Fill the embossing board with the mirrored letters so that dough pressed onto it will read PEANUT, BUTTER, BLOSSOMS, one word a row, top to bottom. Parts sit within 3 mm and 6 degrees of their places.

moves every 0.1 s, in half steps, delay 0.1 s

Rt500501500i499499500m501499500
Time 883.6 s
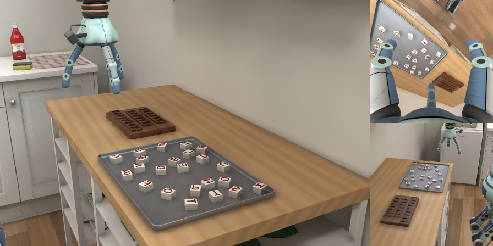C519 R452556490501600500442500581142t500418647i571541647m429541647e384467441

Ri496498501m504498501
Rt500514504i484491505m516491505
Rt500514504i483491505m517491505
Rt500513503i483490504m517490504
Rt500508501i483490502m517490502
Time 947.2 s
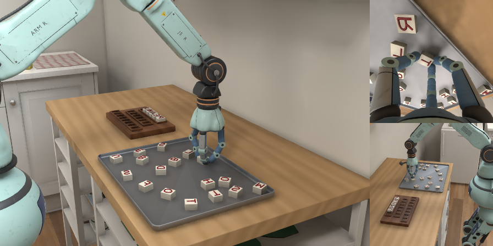C519 R516617514500600500564500424022t500466647i509507648m490506648e457496489

Rt500506498i497494497m503494497
hold
R500498500
R500486500
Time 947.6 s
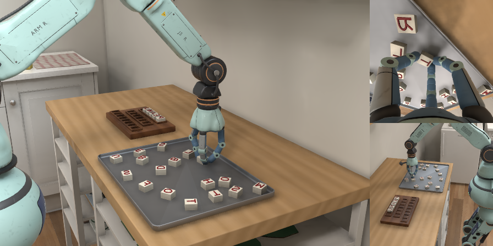C519 R516617514500600500564500424021t500465647i509505647m491505647e457496489

R498472504
R490458521500494500500
R479452545500484500500
R467456571502474499500
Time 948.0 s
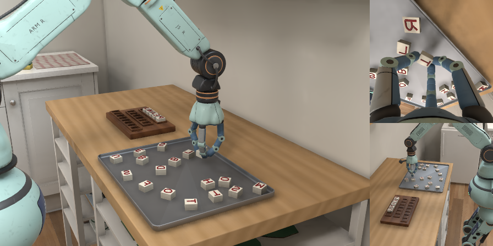C519 R515610517500600500567500426021t500465647i509505647m491505647e453491490

R458466594502466499500
R450482611500460500500
R443494622502456499500
R443500625502456499500
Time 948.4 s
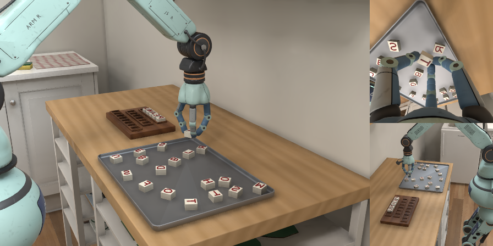C519 R505604539501600501585500447021t500465647i509505647m491505647e446490500

R441500626502456499500
R442500628503454501500
R444500627503454501500
R442500628503456498500
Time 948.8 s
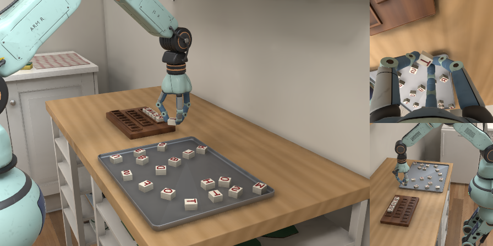C519 R492604567501600502598499479021t500465647i509505647m491505647e440496513

R441500626503456498500
R443502625503454498500
R444502624503456498500
R444502624502456499500
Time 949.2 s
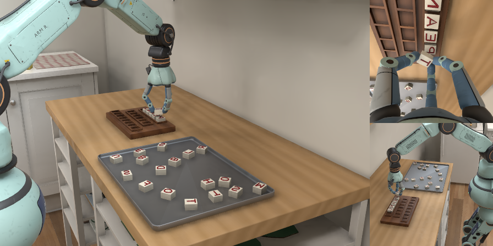C519 R480604592502600503600498509021t500465647i509505647m491505647e436504524

R446506618502458499500
R455510600503464498500
R466512579503472498500
R477508553502482499500
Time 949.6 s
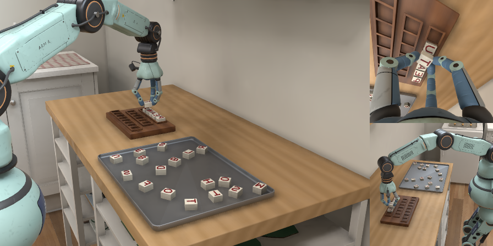C519 R467605619502600504591496542021t500465647i509505647m491505647e429527540

R486506533502488499500
R495506515
R499508506
R501504502
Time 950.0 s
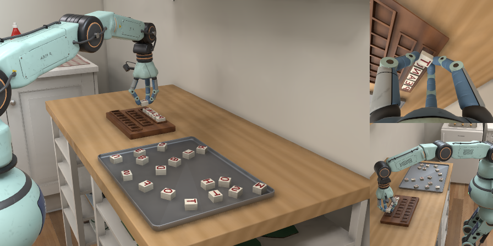C519 R465607625502600505587496549021t500465647i509505647m491505647e428535543

hold
hold
hold
hold
R501506502500498500500
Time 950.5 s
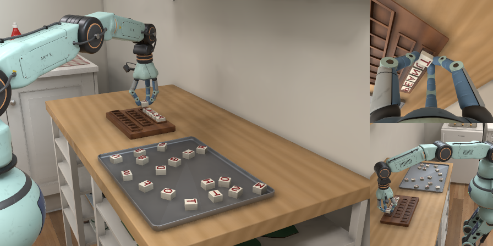C519 R465607625502600505587495548021t500465647i509505647m491505647e428535543

R503514501
R503518501
R500516500
R500512500
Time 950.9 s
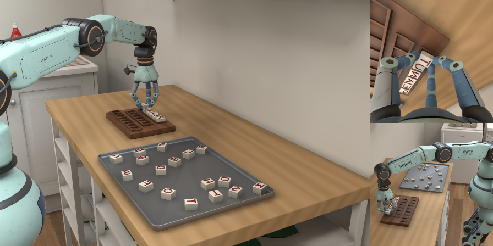C519 R465611625502600505587496549021t500465647i509505647m491505647e428537543

R500508500
hold
hold
hold
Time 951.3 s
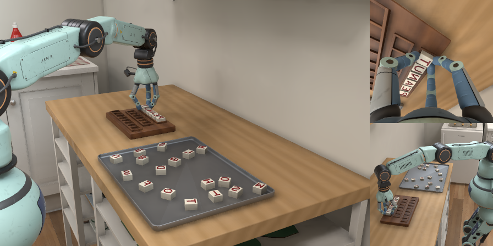C519 R465612625502600505587495549021t500465647i509505647m491505647e428538543

Rt500494500i503501500m497501500
hold
Rt500494500i503502500m497502500
Rt500494500i503502500m497502500
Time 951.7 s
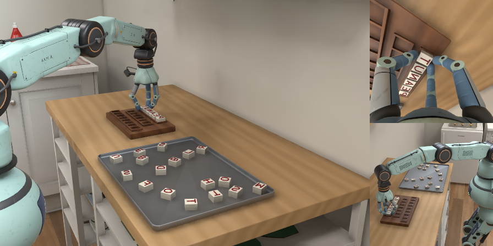C519 R465612625502600505587495549027t500460647i511506647m489505647e428538543

Rt500498500
Rt500501500m499501500
hold
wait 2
R501486502
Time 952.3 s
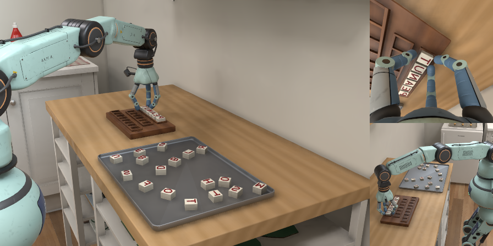C519 R465612625502600505587495549032t500458647i513507647m487507647e428538543

R503470498
R508464478500506500500
R514466455500514500500
R521478425499522503500
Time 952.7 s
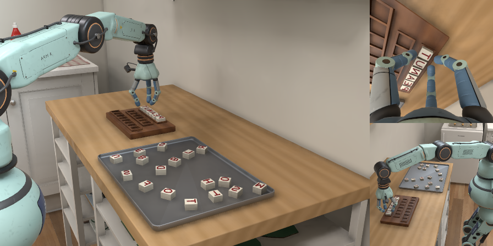C519 R466606622503600505589495546032t500458647i513507647m487507647e429526540

R529494401499526503500
R532500384498532501500
R532500372497536502500
R535500366498538504500
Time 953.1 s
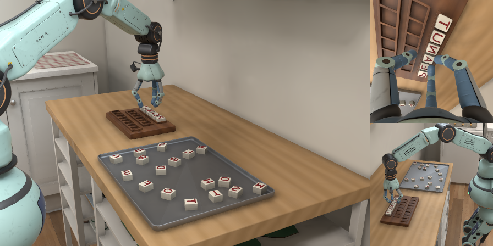C519 R473604600503600505597496526032t500458647i513507647m487507647e433503526

R536500367498536504500
R536500367497536502500
R534500368497538502500
R535500370497538502500
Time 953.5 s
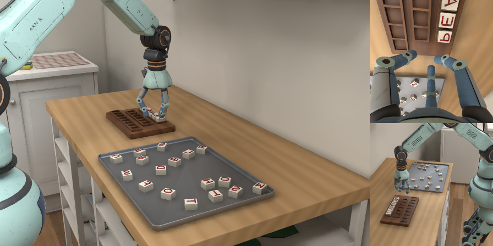C519 R480604574502600504600498501032t500458647i513507647m487507647e435493514

R535500370497536502500
R535500370497536502500
R535500373497536502500
R536506372497536502500
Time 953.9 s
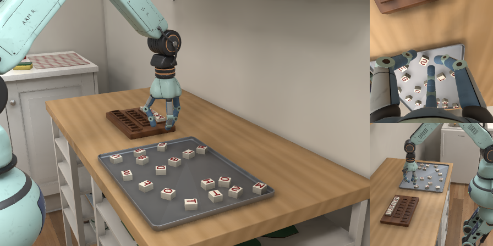C519 R488604545501600503596500473032t500458647i513507647m487507647e438484500

R533512378497536502500
R528520399496530500500
R523524421496522500500
R516524447497514499500
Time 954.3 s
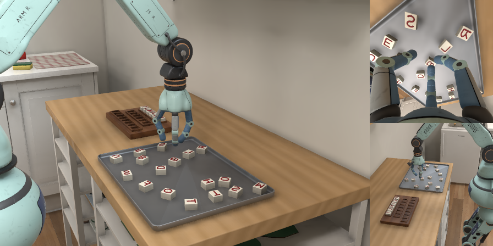C519 R496607517500600501585501447032t500458647i513507647m487507647e443482487

R508522469497510499500
R505516485
R502510496
hold
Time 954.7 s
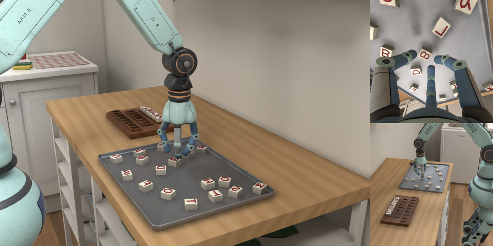C519 R498611510500600500582500442032t500458647i513507647m487507647e446483486

hold
R500500500
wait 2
R498510501
R497518499500498500500
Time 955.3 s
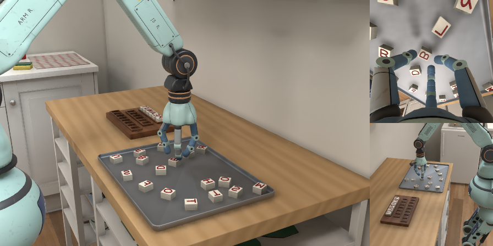C519 R498612510500600500582500442032t500458647i513507647m487507647e446484486

R497520499
R500518500
R500514500
R500510500
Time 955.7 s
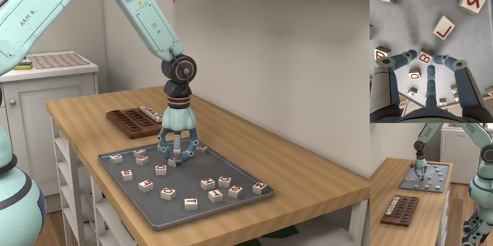C519 R497616510500600500582500443032t500458647i513507647m487507647e448485487

R500506500
hold
hold
Rt500506500i497499500m503499500
hold
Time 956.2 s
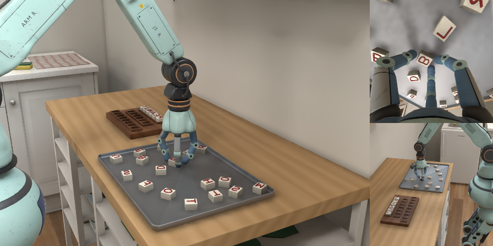C519 R497617510500600500582500443032t500459647i513507647m487507647e448486488

Rt500506500
Ri498498500m503498500
Rt500504500i498498500
Rt500505499
Rt500506498i498498500m503497499
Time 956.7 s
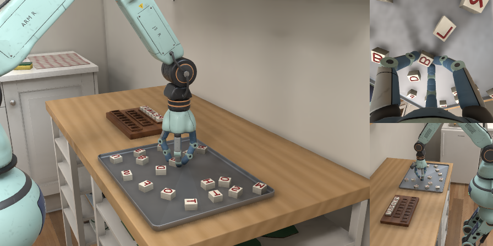C519 R497617510500600500582500443024t500465647i510506647m490506647e448486488

Rt500506498i498497500
Rt500507498i497497499m504496498
Ri496496498m504495497
Ri496495497m504494497
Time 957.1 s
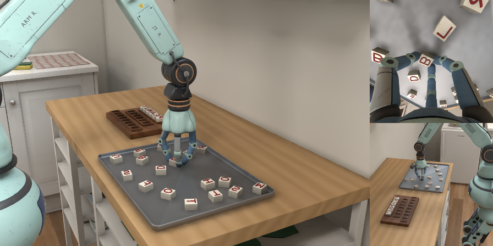C519 R497617510500600500582500443022t500466647i510506648m491506648e448486488

hold
R500498500
R500486500
R499470503500498500500
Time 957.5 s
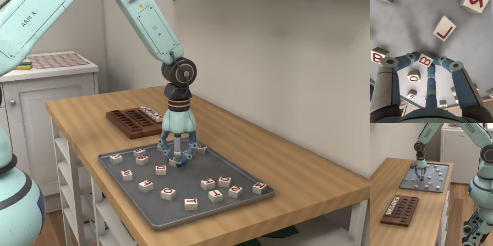C519 R497617510500600500582500443021t500466647i509506647m491506647e448486487

R494456520500492500500
R487452542500484500500
R477456567500472500500
R470466586501464502500
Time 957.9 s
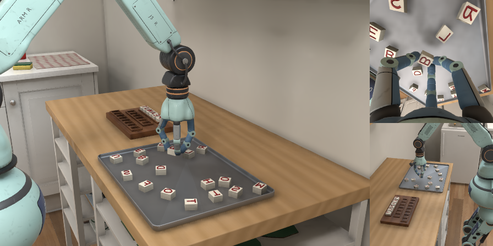C519 R495607517501600500587499451021t500466647i509506647m491506647e441481489

R465482601501458502500
R463494612500454500500
R461500616500454500500
R459502617501454502500
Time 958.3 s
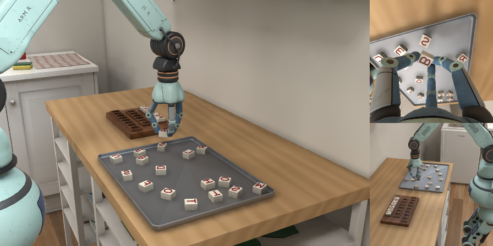C519 R488604537500600499597499478021t500466647i509506647m491506647e438482496

R459500617503452501500
R462500615503452501500
R462504615501454502500
R462508608501456502500
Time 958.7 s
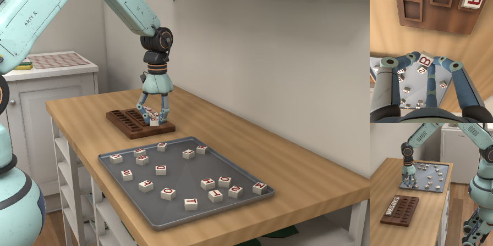C519 R478604566500600499598500518021t500466647i509506647m491506647e434491513

R469510589503462501500
R476512570503472501500
R484510549502482499500
R491508530502488499500
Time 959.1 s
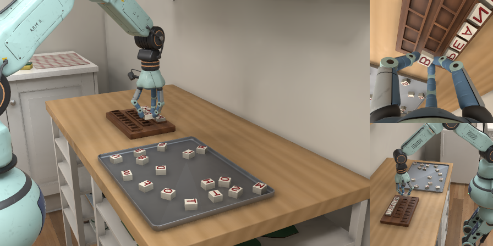C519 R472606583500600500591500541021t500466647i509506647m491506647e433497521

R495506515
R499506503
R502504499
hold
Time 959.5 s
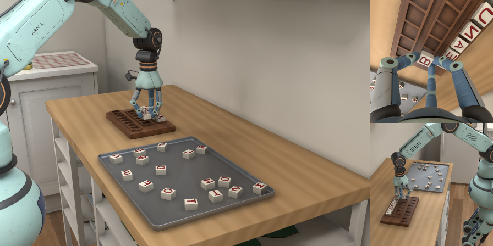C519 R471607587500600500589500546021t500466647i509506647m491506647e432499523

hold
R500500500500498500500
hold
hold
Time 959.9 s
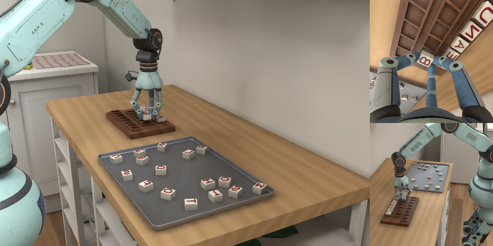C519 R471608587500600500589500547021t500466647i509506647m491506647e432500523

R500506500
R500512500500498500500
R501516502
R501516502500498500500
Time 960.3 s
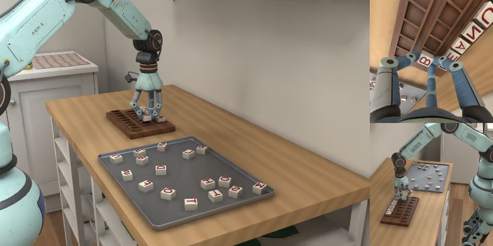C519 R471609587500600500588500547021t500466647i509506647m491506647e433500523

R500512500
R499508498
hold
R500502500
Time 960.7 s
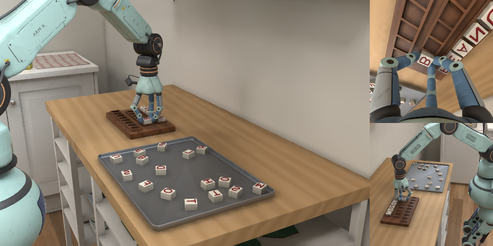C519 R471612587500600500588500548021t500466647i509506647m491506647e433502524

hold
hold
Rt500494500i503501500m497501500
hold
Rt500494500i503502500
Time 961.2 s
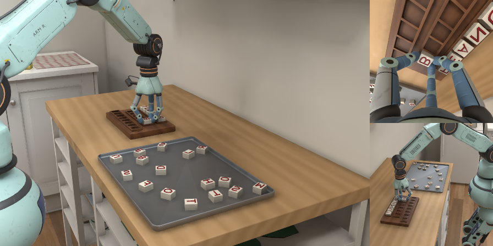C519 R471612587500600500588500548022t500464647i509506647m490506647e433502524

Rt500494500i503502500m497502500
Rt500498500
Rm499501500
Rt500501500
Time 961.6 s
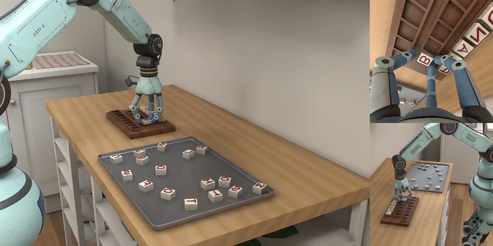C519 R471612587500600500588500548033t500457647i513508647m487508647e433502524

Rt500501500
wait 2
R503486501
R503470498
R497462481500498500500
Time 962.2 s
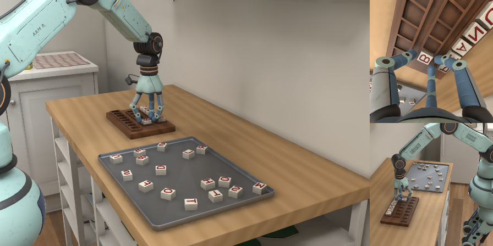C519 R471609587500600500588500548032t500458647i513508647m487508647e433500523

R489464457500496500500
R481478429500494500500
R476492408498494501500
R473498391498492501500
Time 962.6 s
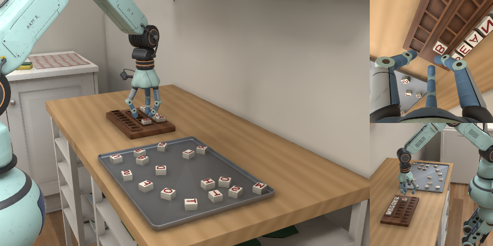C519 R468604573500600501586499552032t500458647i513508647m487508647e430488514

R472500383498490501500
R470500379498490501500
R470502379498492501500
R472506383498492501500
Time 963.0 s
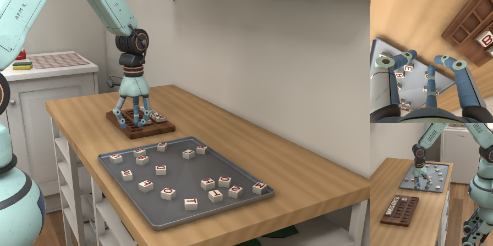C519 R461604546500600501582499558032t500458647i513508647m487508647e425477499

R472514387498490501500
R476522404498492501500
R481524426498494501500
R487524451
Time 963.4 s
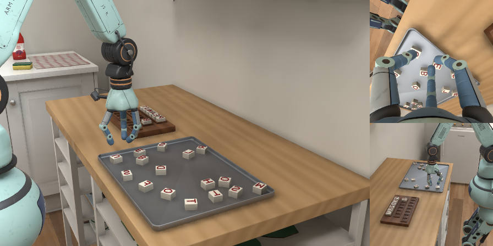C519 R456608526500600501578500562032t500458647i513508647m487508647e424472492

R493522471499498498500
R496516486
R500510496
hold
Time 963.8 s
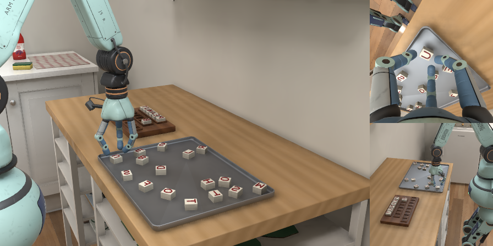C519 R455612521500600500577499563032t500458647i513508647m487508647e425473491

hold
R500500500
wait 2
R499508503
R500516504
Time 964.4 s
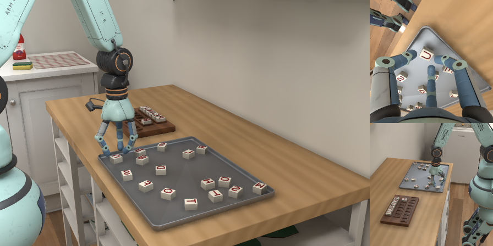C519 R455612521500600500577499563032t500458647i513508647m487508647e426473491

R502520503
R501518502
R500514500
R500510500
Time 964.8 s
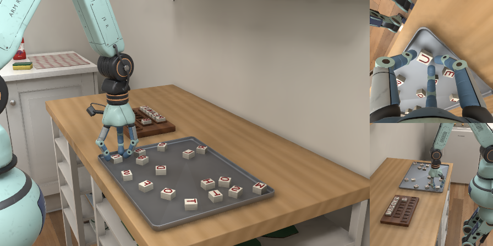C519 R455616521500600500577500563032t500458647i513508647m487508647e428475493

hold
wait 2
Rt500506500i498498500m503498500
hold
Rt500506500i498498500
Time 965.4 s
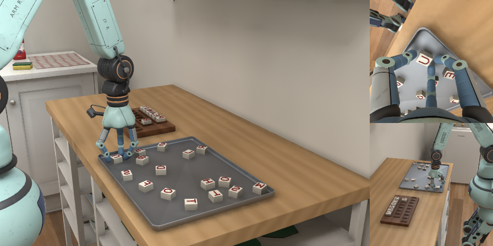C519 R455617521500600500577499563031t500460647i513508647m487507647e429476494

Ri497498500m503498500
Rt500504500i497498499m503498499
Rt500505499i496498499m504497498
Rt500507499i496498499m505497498
Rt500508498i496498499m505496497
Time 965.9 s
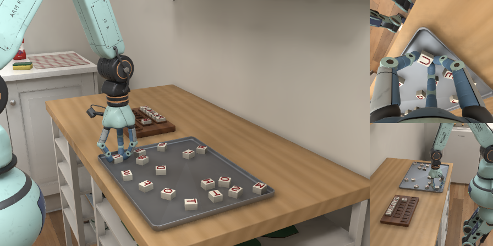C519 R455617521500600500577499563022t500465647i510506647m491506647e429476494

Rt500508498i496497498
Ri496495497m503494497
Rm503493497
hold
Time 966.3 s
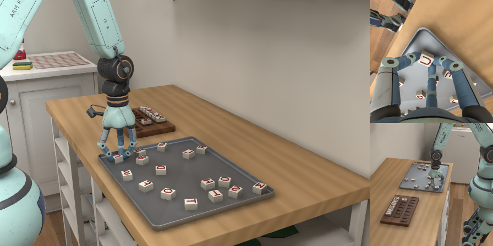C519 R455617521500600500577499563020t500466647i508506647m492506647e429476494

R500498500
R500486500
R499472503
R499458510500488500500
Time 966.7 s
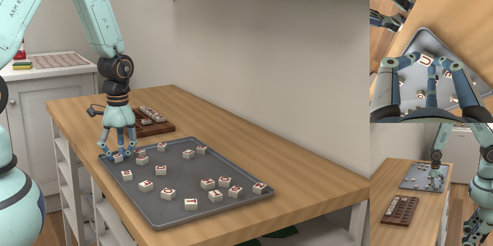C519 R455616521500600500577499563020t500466647i508506647m491506647e428475493

R502450522498472501500
R504456536498456501500
R504468547501444502500
R505482556501434502500
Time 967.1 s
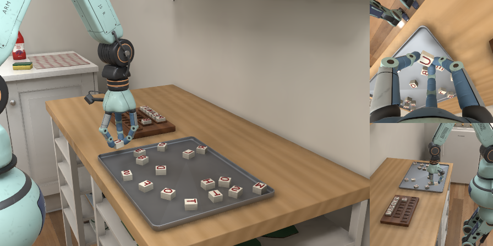C519 R456606526500600500563500577020t500466647i508506647m491506647e422471490

R506494561500426500500
R504500562500424500500
R505500563501424502500
R505500563501424502500
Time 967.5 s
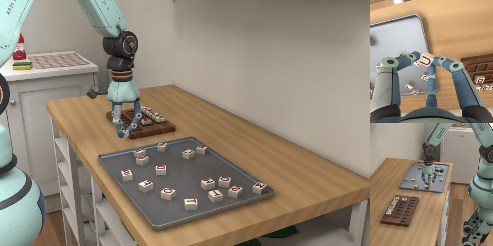C519 R457604539500600500514500599020t500466647i508506647m491506647e423473495

R506500561503424501500
R505500563502422499500
R505500563502424499500
R506500561501424502500
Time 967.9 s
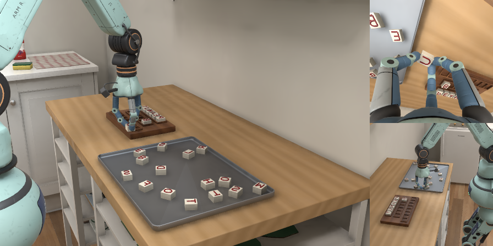C519 R458604555500600500450500586020t500466647i508506647m491506647e425479505

R506500561501424502500
R505502563502424499500
R505502563502422499500
R505502563501424502500
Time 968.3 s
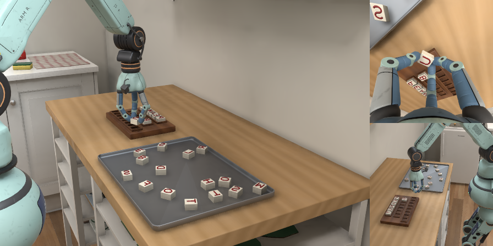C519 R459604567500600500414500551020t500466647i508506647m491506647e426484511

R507504562501424502500
R506508561502426499500
R504510557502430499500
R503510548503440501500
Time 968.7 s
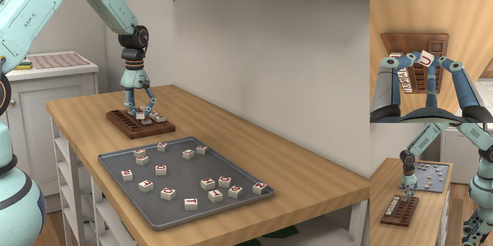C519 R460605582500600499401500488020t500466647i508506647m491506647e427493521

R503508538503452501500
R505504526502466499500
R503502515502482499500
R500504507500492500500
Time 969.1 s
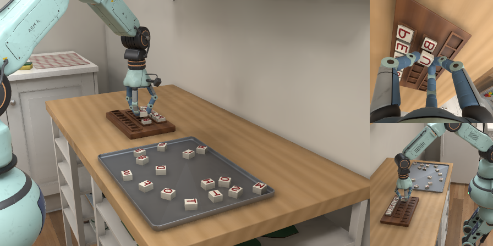C519 R461606590500600500410500457020t500466647i508506647m491506647e428497524

R498506501
R500504500
R500502500
hold
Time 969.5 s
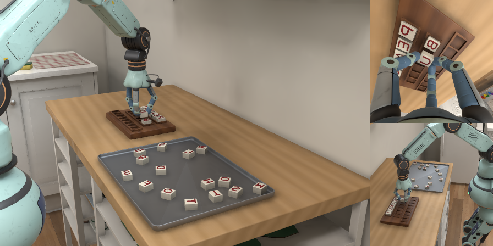C519 R461607590500600500411500455020t500466647i508506647m491506647e428498525

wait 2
R500506500
R503514501
R503518501
R500516500
